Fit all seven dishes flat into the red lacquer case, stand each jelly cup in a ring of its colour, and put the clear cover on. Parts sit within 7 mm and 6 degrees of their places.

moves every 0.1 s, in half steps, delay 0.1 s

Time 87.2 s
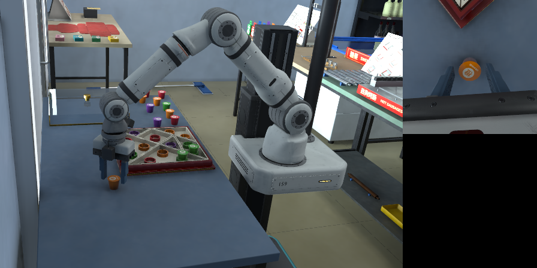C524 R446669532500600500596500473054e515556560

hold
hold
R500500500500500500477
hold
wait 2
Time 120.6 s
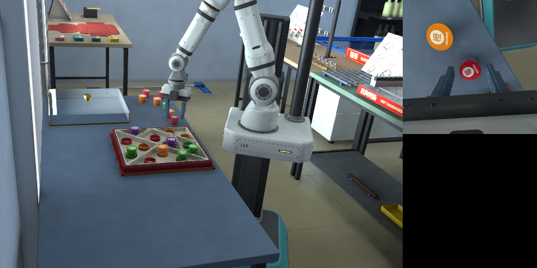C524 R484669665500600500598500478054e533531658

hold
R500500500
hold
hold
R500500500500500500477
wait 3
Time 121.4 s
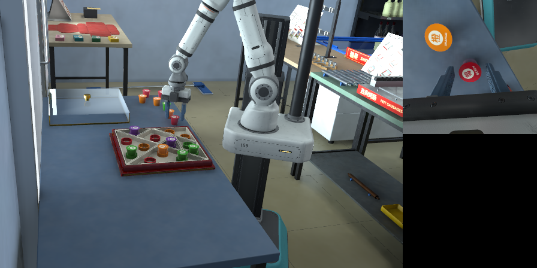C524 R484670665500600500598500478053e532532658

hold
hold
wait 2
R500494500
R500486500
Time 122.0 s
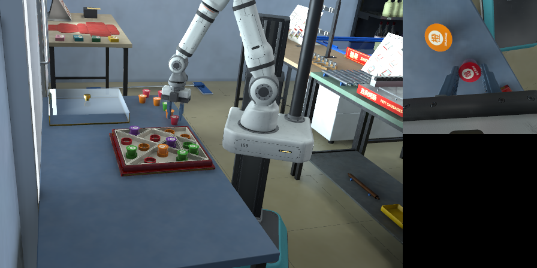C524 R484670665500600500598500478037e532532658

R498474495
R497464485
R495456466500498500500
R492450443
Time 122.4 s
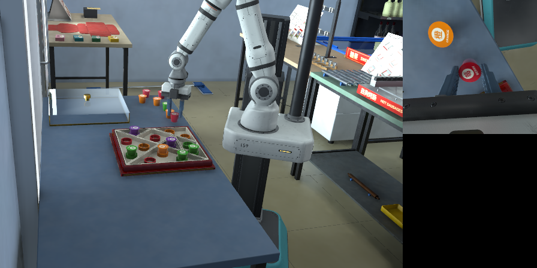C524 R484665664500600500597500478037e536530657

R488450424500496500500
R485456408498496499500
R483468400498494499500
R484482394498494499500
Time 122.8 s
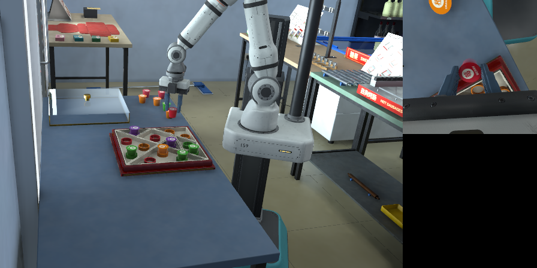C524 R482656650499600501598501480037e543528651

R484490390500494500500
R482492389
R480492388498496499500
R482494389498494499500
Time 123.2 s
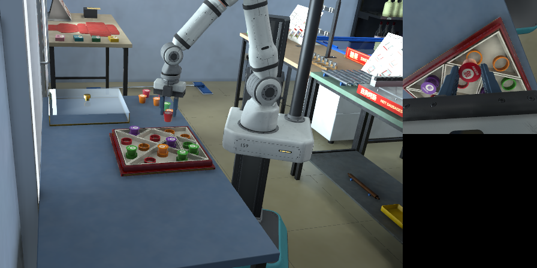C524 R478652628500600501599501484037e542529645

R482498389497494501500
R482502389497494501500
R480504388
R482508389500496500500
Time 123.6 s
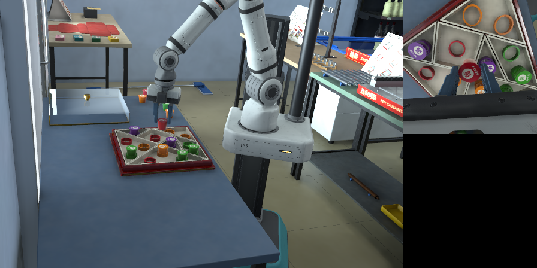C524 R475652606500600501599500487037e537531636

R482508389500494500500
R482510389
R484514399498494499500
R487524414
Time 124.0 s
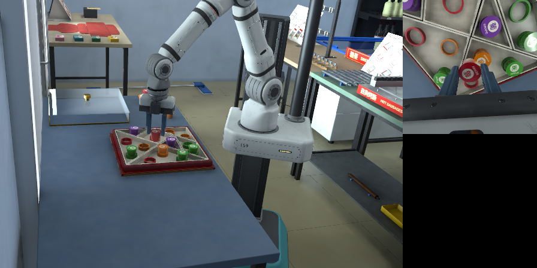C524 R471653583500600501600500491037e530536625

R489528435
R493526458499498502500
R497518476
R498508490
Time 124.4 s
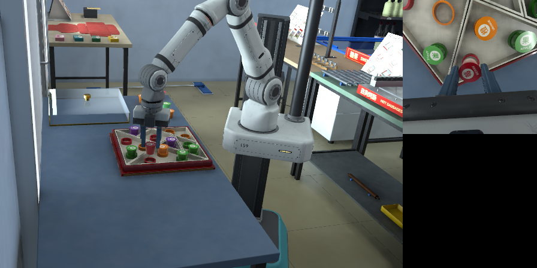C524 R469658569500600501600500493037e525542616

hold
R499500502
hold
hold
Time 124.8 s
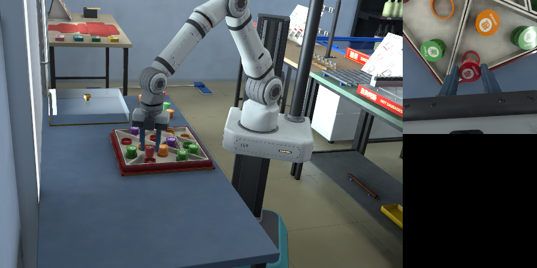C524 R469659568499600500600501493037e525543615

hold
hold
R499498502
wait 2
R500500500
hold
R500502500
R503510499
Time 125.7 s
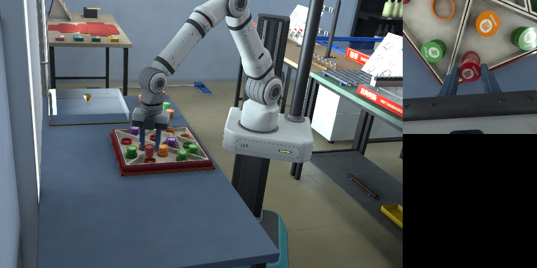C524 R469659568499600500600501493037e525543615

R504520500
R504528500
R502528501
R500522500
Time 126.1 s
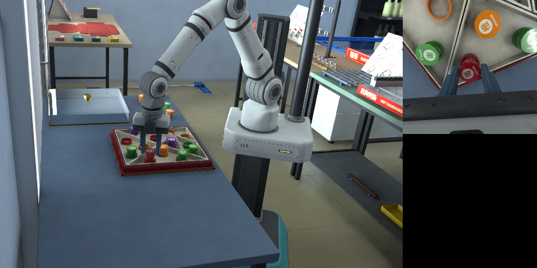C524 R469663568500600501600500493037e524544614

R500514500
hold
hold
R500502500500500500517
hold
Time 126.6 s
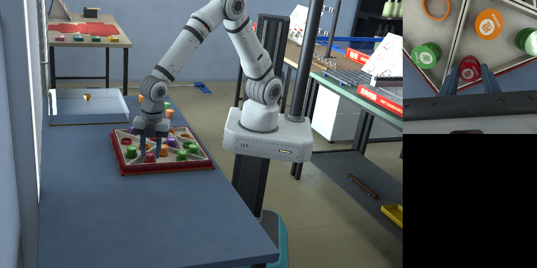C524 R469666568499600500600501493037e522545613

hold
hold
hold
hold
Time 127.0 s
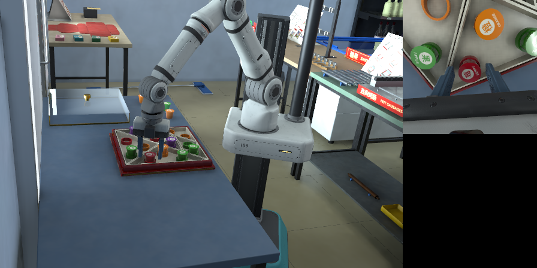C524 R469666568499600500600501493054e522546612

R500496500
R500484500
R500468504
R500454521
R503450542
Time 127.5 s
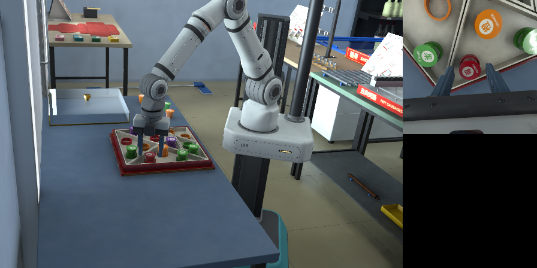C524 R469663568499600500600501493054e523544614

R505462575
R509482602
R510496618
R509500620
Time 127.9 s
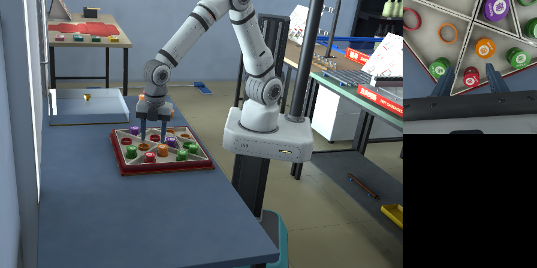C524 R470656582499600500600501493054e528538623

R510502618
R510502618
R510504618501500498500
R510504618
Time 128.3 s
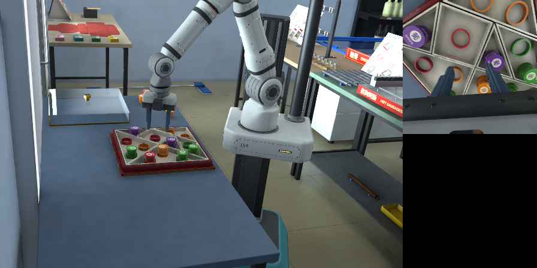C524 R472656606499600500600501493054e533533635

R509506620
R509506620
R509508620
R508508617
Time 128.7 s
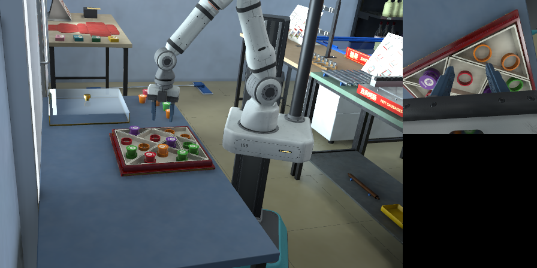C524 R474657630500600500600500493054e535531644

R508508617
R508508617
R509508620
R508510617500500500500
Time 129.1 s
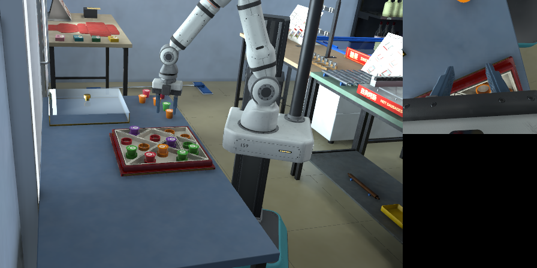C524 R476659654500600500600500493054e536530653

R507510606
R505508589
R503506567
R501504546
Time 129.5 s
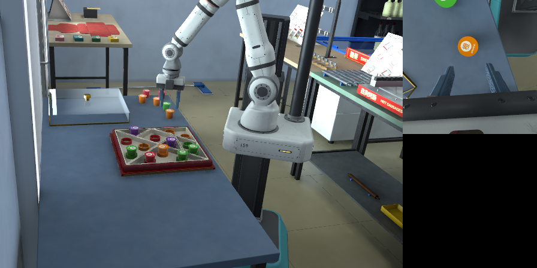C524 R477661675500600499600500493054e535531661

R500502525
hold
hold
R498500499
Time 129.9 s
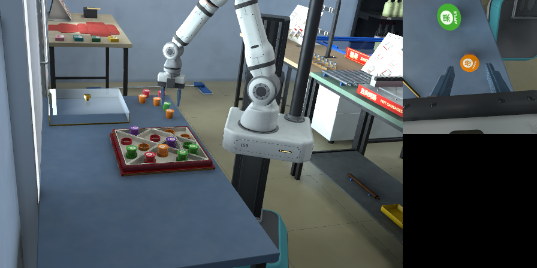C524 R478661681500600500600500493054e534531663

hold
hold
R500512500
R502526501
R502534501
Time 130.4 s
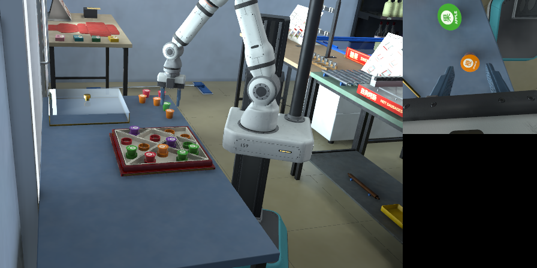C524 R478662681500600500600500493054e534532663

R501534503
R500528500
R500522500
hold
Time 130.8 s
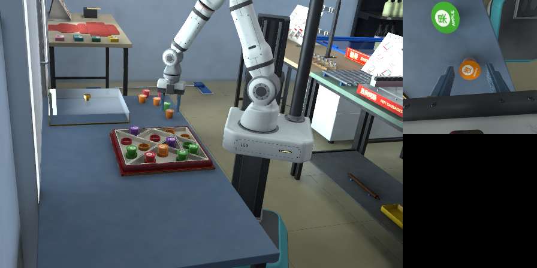C524 R478669682500600500600500493054e528534665

hold
hold
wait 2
R500500500500500500477
hold
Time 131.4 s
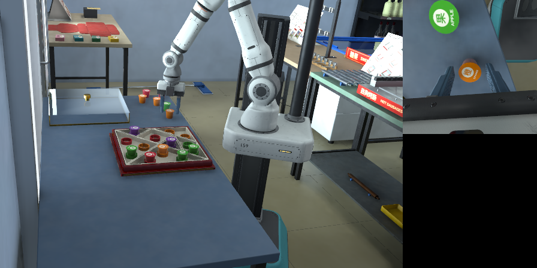C524 R478670681500600500600500493054e527534666

hold
hold
hold
hold
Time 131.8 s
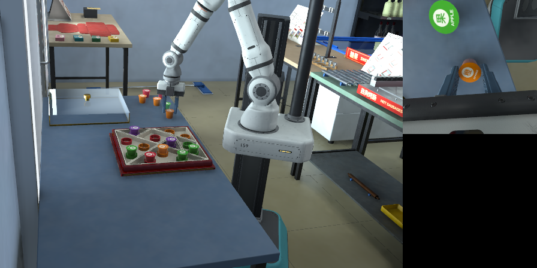C524 R478670681500600500600500493037e527534666

R500494500
R500486500
R499474493
R497466480
R492464460
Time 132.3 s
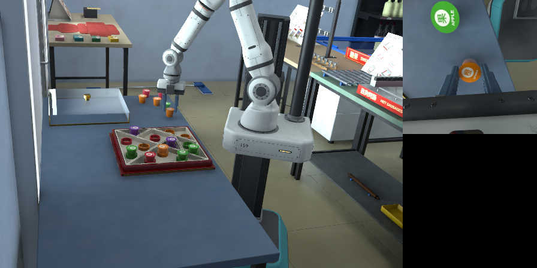C524 R478667681500600500600500493037e529533665

R487466439
R483470416
R481472404
R480474397
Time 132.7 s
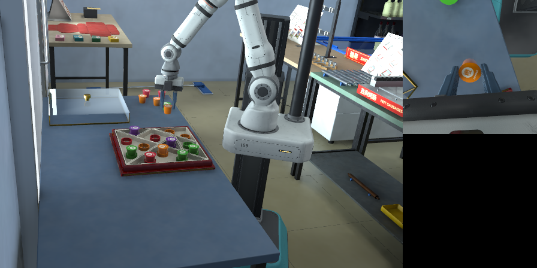C524 R475660670500600500600500493037e534531659

R479474394
R478480391
R478490391500500500500
R478498391
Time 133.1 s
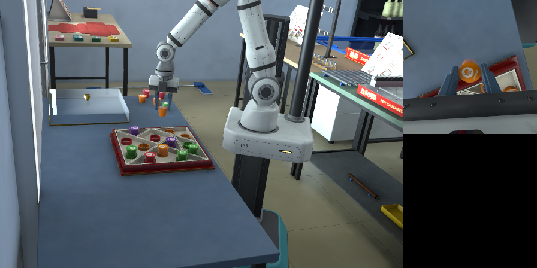C524 R472655648500600501600500493037e536530651

R478504391
R478506391
R477508390
R477508390
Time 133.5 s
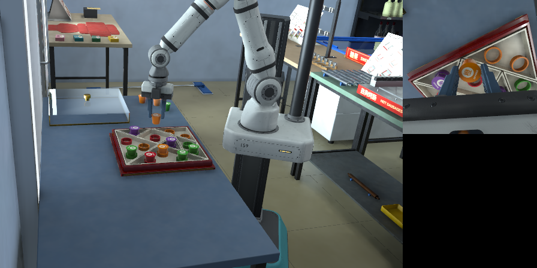C524 R467656627500600501600500493037e532532643

R478508391
R479508398
R482508409
R486508429
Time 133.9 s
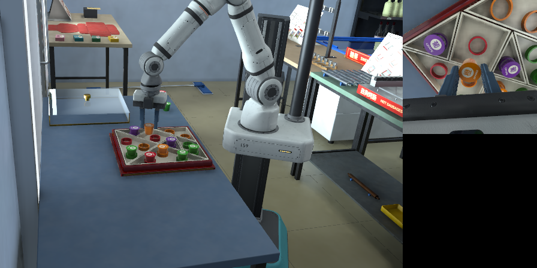C524 R463657605500600501600500493037e526536633

R490508451
R493506474
R497504489
hold
